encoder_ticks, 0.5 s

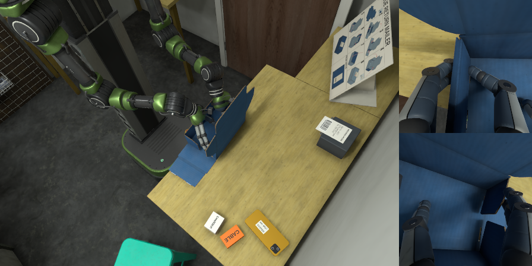R joints -23 3 99 21 -72 71, 573 -20 867, 67 -7 -74, 32 -87 38, 126, tips 0 -74 146, 12 74 147, -12 74 147. L joints -10 -1 98 21 -62 82, 591 144 846, 60 26 -75, 8 -96 -27, 4, tips 0 12 140, 12 -10 147, -12 -9 141. Torso joints 659. Base. Camera 1024 -412 1913, -42 30 -86, 75 64 -14
1787,2079,3169,2287,1228,2859,126,0,-74,146,12,74,147,-12,74,147,1929,2042,3164,2286,1347,2986,4,0,12,140,12,-10,147,-12,-9,141,659,0,0,2048

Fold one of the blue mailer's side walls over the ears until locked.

1781,2083,3151,2273,1230,2860,126,0,-81,143,12,69,149,-12,74,146,2013,2028,3157,2505,1353,2889,0,0,-6,133,12,31,124,-12,-4,139,658,0,0,2048
